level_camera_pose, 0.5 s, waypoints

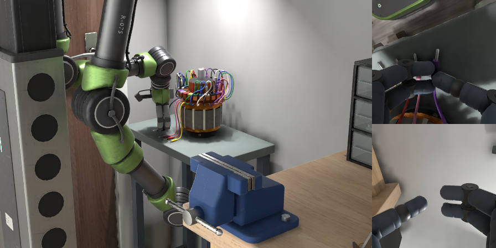R 192 673 1459, 77 0 64, -64 -1 77, 14, tips 0 -16 130, 12 15 131, -12 15 131. L -80 656 1897, 5 98 -18, -15 19 97, 0, tips 0 7 129, 12 -8 132, -12 -5 131. Base. Camera 672, 0 32 95, 100 1 0
R548668615577500564436499577014t500500500i500500500m500500500 L480664724505598482485519597000t500500500i500500500m500500500 B500500500

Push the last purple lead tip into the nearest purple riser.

L478658721524597500475506597000t500488491i500512492m500509494
